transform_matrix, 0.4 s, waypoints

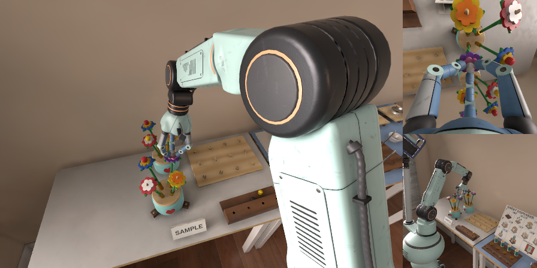R 456 167 1045, -15 23 -96, 55 83 11, 19, tips 0 -17 146, 17 9 146, -14 8 146. Base. Head -16 46. Camera 50 188 1533, 67 -19 -72, -28 -96 0
matrix: -0.818 0.554 -0.154 0.456 0.516 0.826 0.228 0.167 0.254 0.107 -0.961 1.045; gripper: 0.019; thumb: 0.000 -0.017 0.146; index: 0.017 0.009 0.146; middle: -0.014 0.008 0.146
base: 0.000 0.000 0.000
head: -0.282 0.799

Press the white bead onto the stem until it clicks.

matrix: -0.818 0.554 -0.154 0.457 0.516 0.826 0.228 0.167 0.254 0.107 -0.961 1.049; gripper: 0.028; thumb: 0.000 -0.022 0.146; index: 0.019 0.011 0.146; middle: -0.019 0.011 0.146
head: -0.282 0.797
